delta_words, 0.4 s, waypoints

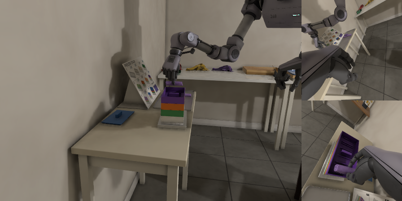R 122 267 1241, 3 97 23, -46 21 -86, 6, tips 15 32 124, 22 61 124, 5 45 65, -12 42 58, -27 39 52. L 577 234 980, -2 100 3, 52 4 -85, 21, tips 15 -29 124, 22 -65 125, 5 -65 125, -11 -40 66, -27 -37 60. Base. Camera 455, 0 29 96, 100 0 0

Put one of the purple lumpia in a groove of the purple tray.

R right 3 down 9 near 9 tipaway 1 close 6t501504499i500496499m500500500r500499501l500499501 L away 1 tipaway 0 open 1t500500499i500499500m500500500r500500500l500500500 B500500500
